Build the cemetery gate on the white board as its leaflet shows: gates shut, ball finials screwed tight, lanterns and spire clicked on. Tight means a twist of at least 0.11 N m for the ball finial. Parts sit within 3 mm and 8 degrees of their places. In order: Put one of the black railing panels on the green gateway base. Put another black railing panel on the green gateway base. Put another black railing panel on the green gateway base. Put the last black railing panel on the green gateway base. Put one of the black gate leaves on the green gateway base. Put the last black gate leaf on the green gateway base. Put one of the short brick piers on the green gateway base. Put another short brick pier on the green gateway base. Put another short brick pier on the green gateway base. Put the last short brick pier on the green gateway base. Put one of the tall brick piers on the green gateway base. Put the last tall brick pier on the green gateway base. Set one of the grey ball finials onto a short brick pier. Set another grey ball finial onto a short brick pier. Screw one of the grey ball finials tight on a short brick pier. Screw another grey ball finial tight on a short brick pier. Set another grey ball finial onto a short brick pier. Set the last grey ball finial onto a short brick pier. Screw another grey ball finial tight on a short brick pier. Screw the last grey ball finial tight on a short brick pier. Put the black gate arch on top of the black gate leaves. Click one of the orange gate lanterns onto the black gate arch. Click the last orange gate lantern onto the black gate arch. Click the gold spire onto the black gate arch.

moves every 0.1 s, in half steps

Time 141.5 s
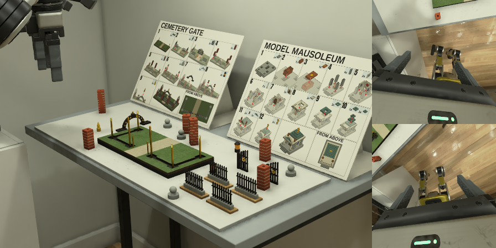C519 R431574548500600500531500405110e429531477 L403587627500600500531500405110e338532658

hold
hold
L500500504500498500500
L498498508499496497500
L496496514499494497500
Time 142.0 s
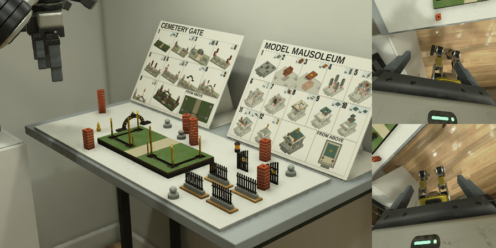C519 R431574548500600500531500405110e428531477 L403587628501600500533499406110e338533659

L495494520498492496500e480504502
L494494526496488495500e473506502
L491494530496486495500e469512505
L489494533496486495500e467518508
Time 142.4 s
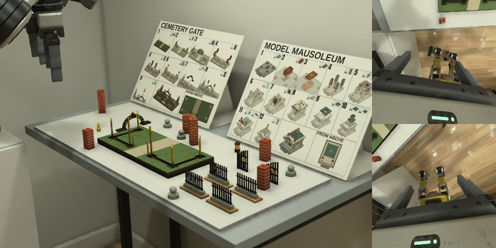C519 R431574548500600500531500405110e429532477 L402586633504600498540496408110e332535660

L488496535494484494500e464522509
L486498538492482493500e461526511
L484498539491482492500e459530510
L484502539489482491500e458536512
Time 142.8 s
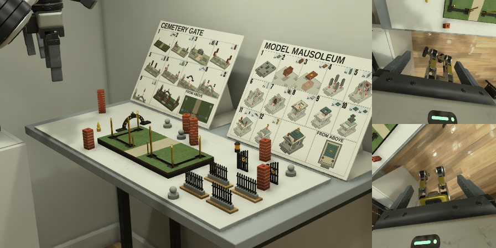C519 R431574548500600500531500405110e428531477 L398585642511599492552487416110e324541662

L483506536489482491500e462542512
L485510533486484492500e467546513
L487514530485486494500e471548513
L491518527484488492500e477554514
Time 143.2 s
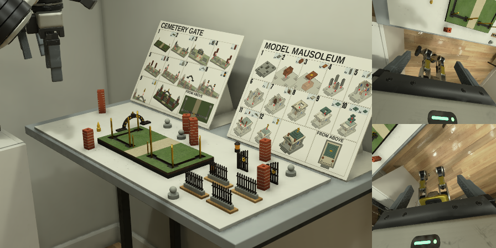C519 R431574548500600500531500405110e428532477 L395588649519597483560475424110e316551665

L495522520482490494500e484558516
L499526513482492494500e492560516
L506528506481496496500e501560517
L513528498481498496500e510562518
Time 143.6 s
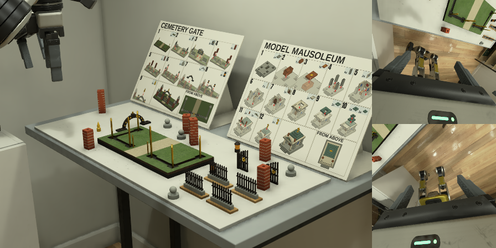C519 R431574548500600500531500405110e428531477 L396593651524592470562462432110e314564669

L519530492483502497500e518560517
L524528484485506498500e528556519
L529526475487510499500e539550516
L534522471489512498500e547544514
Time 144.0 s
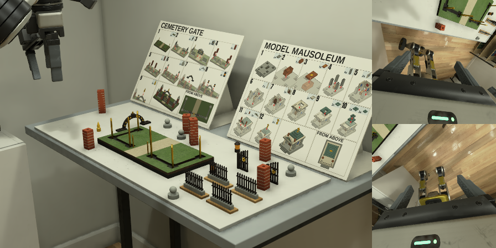C519 R431574548500600500531500405110e428531477 L401599647524588459558453433110e320576672

Re500500500 L535520465493514500500e551534512
L537516462496516502500e557524513
L540510456499518502500e566514511
L537508457502518504500e566504507
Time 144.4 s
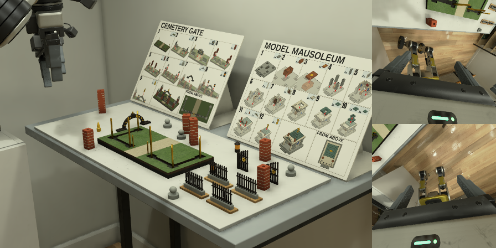C519 R431574548500600500531500405110e429531477 L408602640518587454551452429110e333582675

L533504461507518504500e562496505
Re500502500 L532502463510518503500e563486500
Re500506500 L530500465514516504500e559478498
L526498469517516503500e555470493
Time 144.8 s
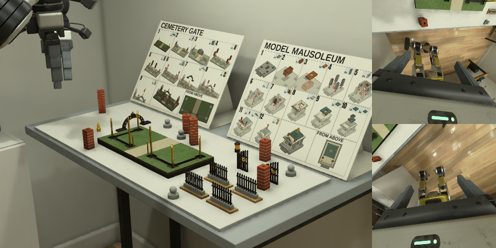C519 R431574548500600500531500405110e429531477 L416602631508591460542461418110e346579675

L523496474519514504500e548468494
L520496479520512502500e543462491
L517494482520510502500e539460489
L514492488521508503500e536460487
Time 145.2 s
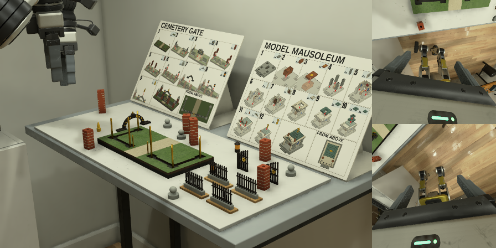C519 R431574548500600500531500405110e429532477 L420601627503596474535474410110e356571673

L514492492521508503500e529458487
L512494496521506501500e525460485
L510492499519504500500e520464486
L508492502518502501500e514466488
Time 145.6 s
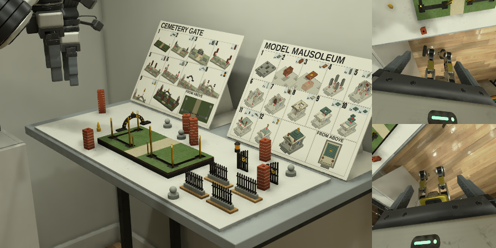C519 R431574548500600500531500405110e429532477 L422600626501599488532489406110e362563670

L507492504515502502500e513468487
L504492505513502501500e509474489
L502492504512500500500e505478491
L502494504509500501500e504484493
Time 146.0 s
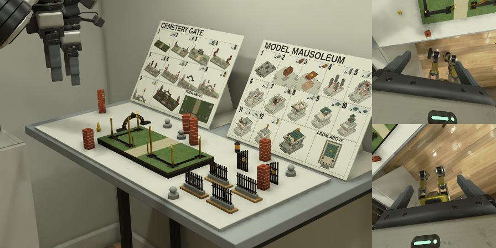C519 R431574548500600500531500405110e429532477 L423598627500600498531498405110e364557668

hold
L502498501503500499500
hold
hold
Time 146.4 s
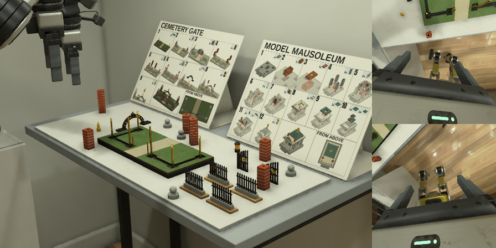C519 R431574548500600500531500405110e429532477 L424598627500600500531500405110e365556667

hold
B502500502
B511500512
B525501526
B539501541
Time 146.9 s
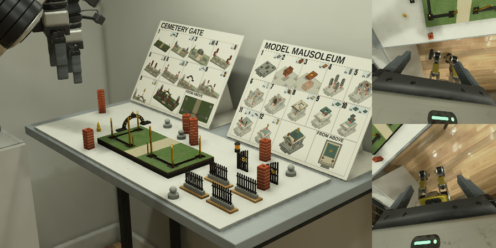C519 R434573552500600500534500406110e436532482 L424597631501600500535500406110e365556669

L504504505 B550502553
R502502504 L500502503 B557503561
B560504564
R500500503 B559503562
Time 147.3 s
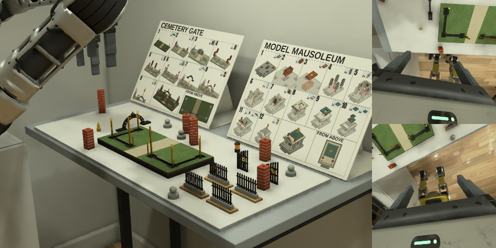C519 R454574577500600500550500414110e467532508 L430598653500600500550500414110e364556680

B554503557
B544502548
B532502535
B518501520
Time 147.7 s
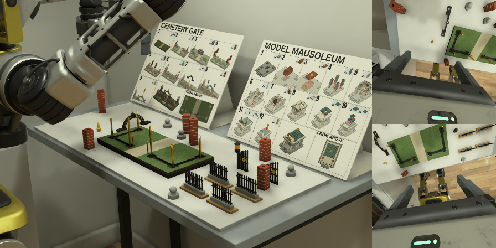C519 R466574601500600500562500422110e489532533 L432598673500600500562500422110e362556689

L499498496
R498498494
hold
hold
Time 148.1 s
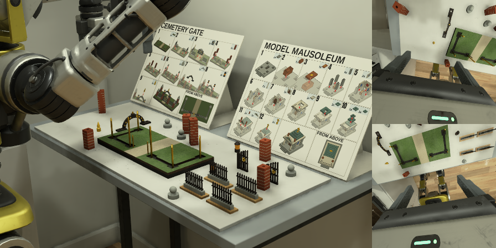C519 R466574602500600500563500423110e490532535 L431598673500600500563500423110e362556689

hold
hold
R500500500
hold
hold
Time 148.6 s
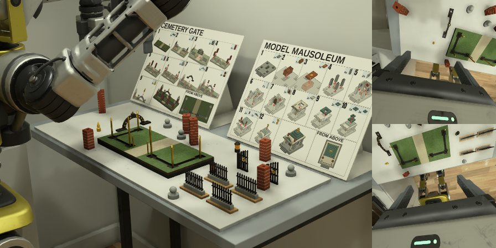C519 R467574602500600500563500422110e490532535 L432598673500600500563500423110e362556689

hold
E493504
E472515
E447530
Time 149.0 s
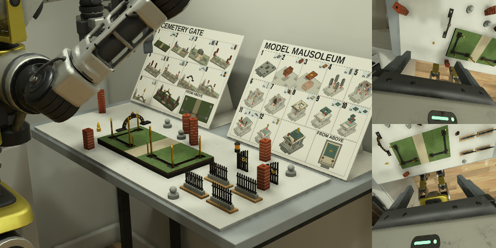C519 R467574602500600500563500423110e490532535 L432598673500600500563500423110e362556689

E432538
E439534
hold
hold
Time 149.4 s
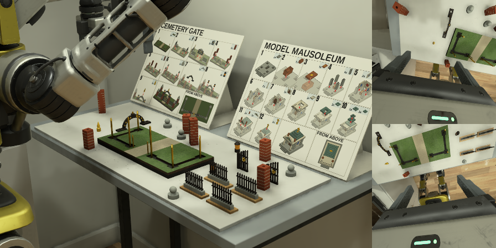C519 R467574602500600500563500423110e490532535 L432598673500600500563500423110e362556689

hold
hold
hold
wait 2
R509500494500504500460
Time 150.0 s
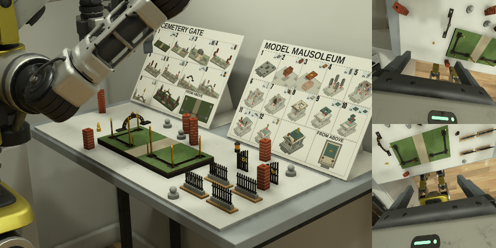C519 R467574602500600500563500422110e490532535 L432598673500600500563500423110e362556689

R520500485500510500460
R539502471500522500460
R553504461500532500460
R562504455500538500466
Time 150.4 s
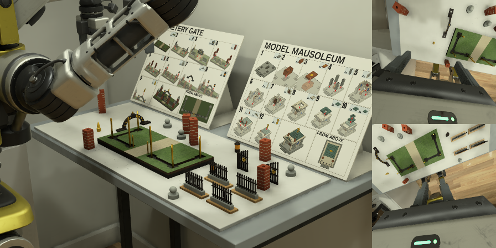C519 R476574595500600500548500412024e493534528 L432598673500600500563500423110e362556689

R563506454500540500500e506516446
R566510453500546500500e501516445
R567512452498552499500
R568514450498554499500
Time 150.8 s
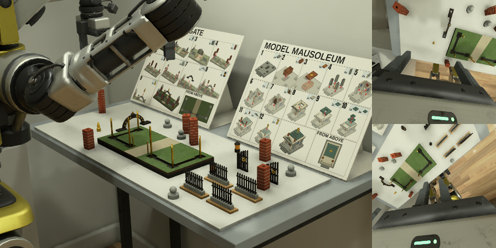C519 R490576585500600500514500401024e494539517 L432598673500600500563500423110e362556689

R569518453500556500500
R566524453500556500500
R563528454498554499500e499524458
R562532455498550499500e497524462
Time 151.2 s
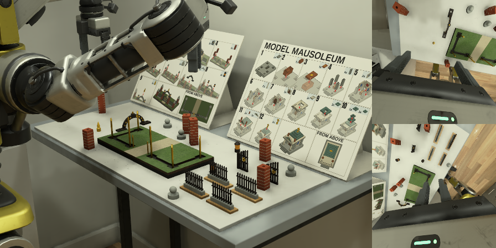C519 R505582575500600500473500404024e494545507 L432598673500600500563500423110e362556689

R560536459501546498500e499528466
R556542461500542500500
R550544462500540500500
R547550467498536499500
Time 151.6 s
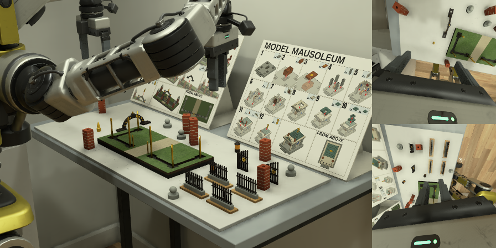C519 R515590567499600500447500415024e495552500 L432598673500600500563500423110e362556689

R543554469498530499500
R541560472500526500500
R538566473501522498500
R533572477501518498500
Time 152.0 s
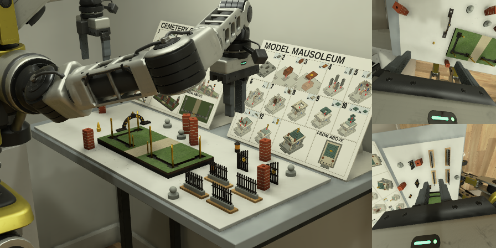C519 R525605560500600500430500429024e495559496 L432598673500600500563500423110e362556689

R528576480500516500500
R523582484500512500500
R519588486500510500500
R512588489
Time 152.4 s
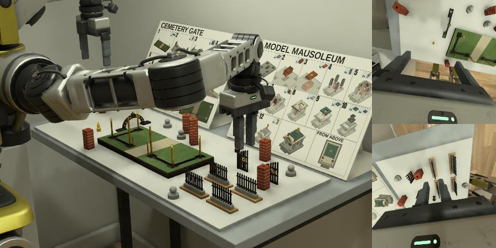C519 R530623557499600500424500436024e496565494 L432598673500600500563500423110e362556689

R507584493499504497500e503532495
R504562498e504528498
R503538499e503512502
R503518499
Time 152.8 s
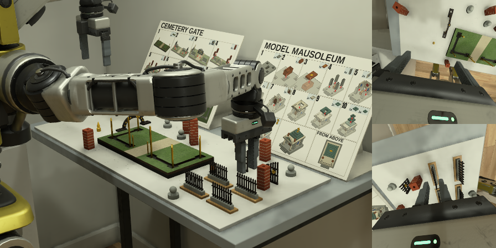C519 R531635556500600500423500436024e496570494 L432598673500600500563500423110e362556689

hold
hold
hold
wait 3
R498508499
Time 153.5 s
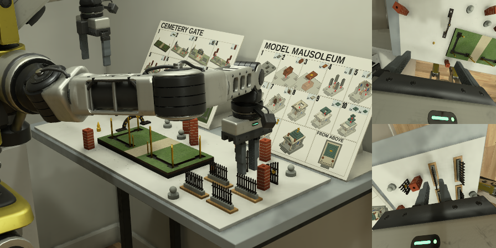C519 R531635556501600500423501436024e496570494 L432598673500600500563500423110e362556689

R496518499
R496530499501502503500
R498538499
R500534500
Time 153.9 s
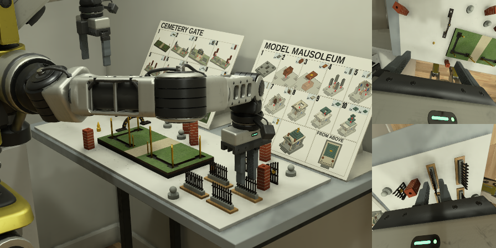C519 R530642556499600500422500437024e497572494 L432598673500600500563500423110e362556689

R500524500
R500512500
hold
hold
R500500500500500500476
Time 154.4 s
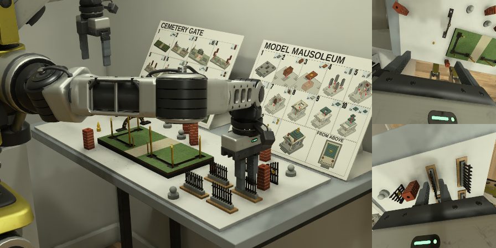C519 R530644556499600500422500437024e497572494 L432598673500600500563500423110e362556689

hold
hold
hold
hold
hold
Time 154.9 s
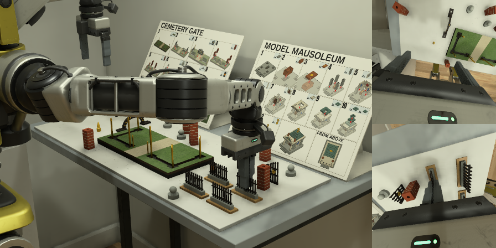C519 R530644556499600500422500437002e497572494 L432598673500600500563500423110e362556689

R500486500
R499470502
R495448507500504500500
R489434512500508500500
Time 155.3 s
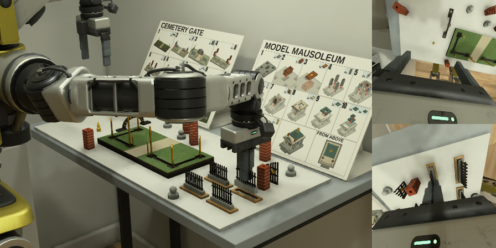C519 R530638557500600500422500438002e497571494 L432598673500600500563500423110e362556689

R481434524500518500500
R473442535500528500500
R464456546500540500500
R459466552500552500500
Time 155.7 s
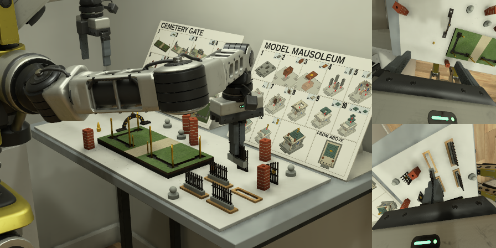C519 R524626564500600500411500455002e498567496 L432598673500600500563500423110e362556689

R458478554500560500500
R460486555500562500500
R458492554502564501500
R458496554502564501500e511474541
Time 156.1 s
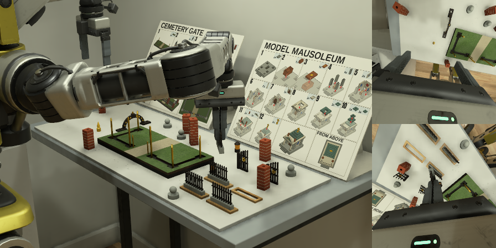C519 R515622576500600500400500499002e501563505 L432598673500600500563500423110e362556689

R459498552500566500500
R458498554500566500500
R457500555502564501500
R457500555502562501500
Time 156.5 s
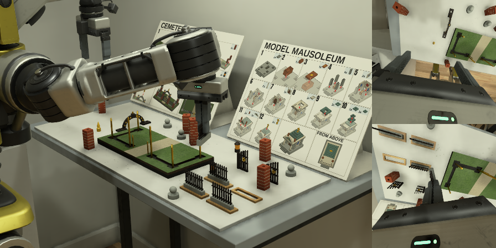C519 R506622587500600500411500546002e503558515 L432598673500600500563500423110e362556689

R458500554500556500500
R460504550500548500500e500478556
R470518540500536500500
R479532527500522500500
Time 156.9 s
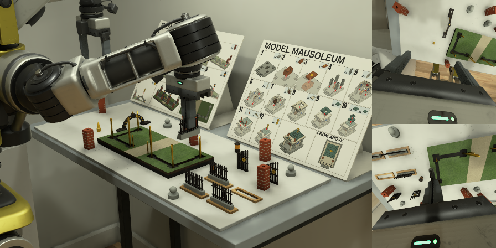C519 R498623598501600500432500574002e503554527 L431598674500600500563500423110e362556689

R488554514502510501500
R497568505502504501500
R500560500
R500538500
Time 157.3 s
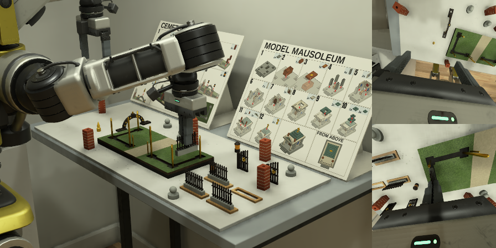C519 R497636600500600500436500577002e505559531 L432598673500600500563500423110e362556689

R500518500
hold
hold
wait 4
R498506499498500499500
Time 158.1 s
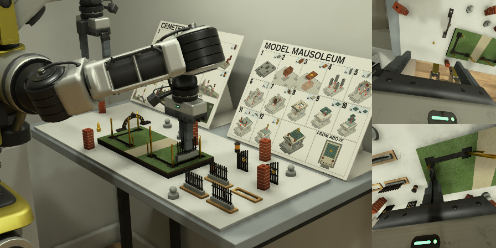C519 R497638600500600501436500577002e505560531 L432598673500600500563500423110e362556689

R498510499
R497514501
R500514500
R500512500
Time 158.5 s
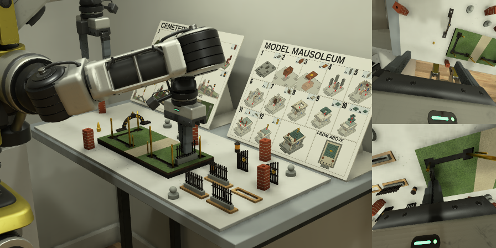C519 R496640600500600500436500577002e506561532 L432598673500600500563500423110e362556689

R500508500
R500506500
hold
hold
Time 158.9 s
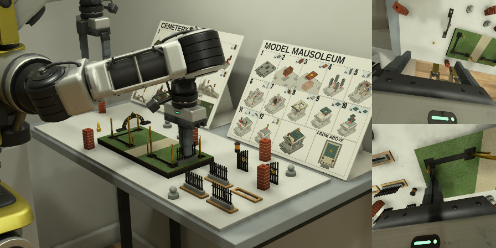C519 R496642600500600500436500577002e506562533 L432598673500600500563500423110e362556689

R500500500500500500513
hold
hold
hold
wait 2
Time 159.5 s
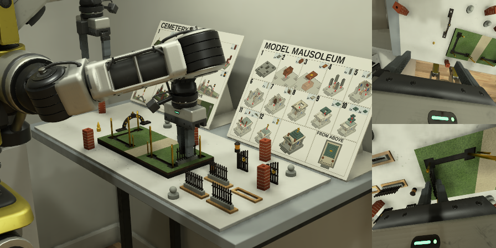C519 R496642600501600500436500577015e506562533 L432598673500600500563500423110e362556689

R500488500500500500509
R500476500
R499462497e494478491
R503454492500496500500
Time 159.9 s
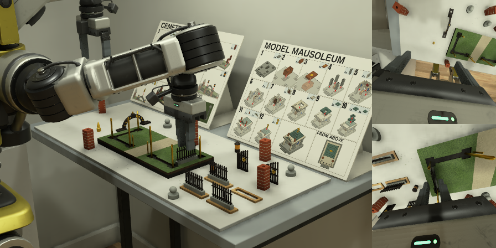C519 R496637599501600500436500577024e505559531 L432598673500600500563500423110e362556689

R509458477500486500500
R514470459500476500500
R520482443500462500500
R523488435500452500500
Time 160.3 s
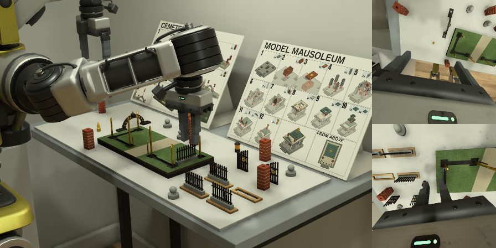C519 R500630589501600500421500561024e504558521 L432598673500600500563500423110e362556689

R525492432499446502500
R524496434499442502500
R524498437500440500500
R521500437498438499500e480518438
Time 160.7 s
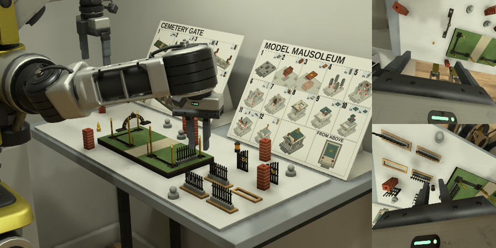C519 R505629575500600501402500522024e501563505 L432598673500600500563500423110e362556689

R521500437498438499500e476516440
R521500437500440500500
R523502438500440500500
R524504437500440500500
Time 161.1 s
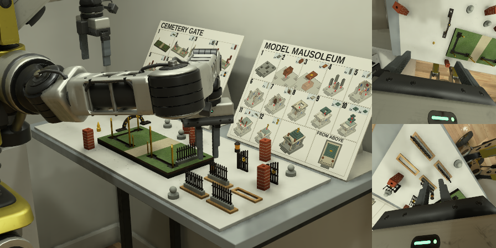C519 R510629562500600501403500477024e495569492 L432598673500600500563500423110e362556689

R524506434498442499500
R522508433498446499500
R521516437497454501500
R520522446499464502500
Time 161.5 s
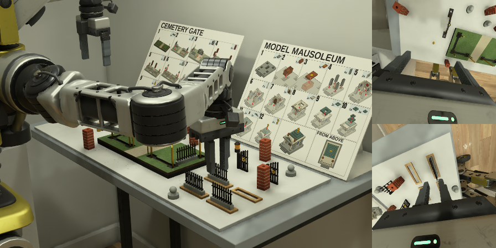C519 R514632548500600500418500443024e488576482 L432598673500600500563500423110e362556689

R512524465500476500500
R505522482498488499500
R502512494
R503504499500500500500
